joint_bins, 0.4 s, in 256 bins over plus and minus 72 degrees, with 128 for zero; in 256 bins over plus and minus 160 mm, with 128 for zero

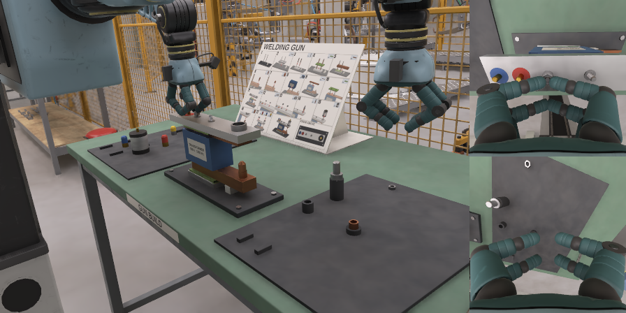R joints 89 73 -97 99 -92 82 -82, 460 -384 165, 0 0 -100, 32 -95 0, 18, tips 19 -17 109, 19 17 109, -19 17 109, -19 -16 109. L joints 92 32 -104 128 -98 79 6, 314 57 152, 1 0 -100, -2 -100 0, 3, tips 19 9 108, 19 -10 108, -19 -5 107, -19 5 107. Torso joints 804. Base. Camera -129 -778 381, 52 79 -33, 81 -58 -9

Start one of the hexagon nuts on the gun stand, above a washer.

128 128 128 128 128 128 128 41 128 128 128 128 128 128 128 128 128 128 128 128 130 131 126 129 129 126 78 0 128 138 135 128 113 141 128 115 139 128 141 140 129 128 128 128
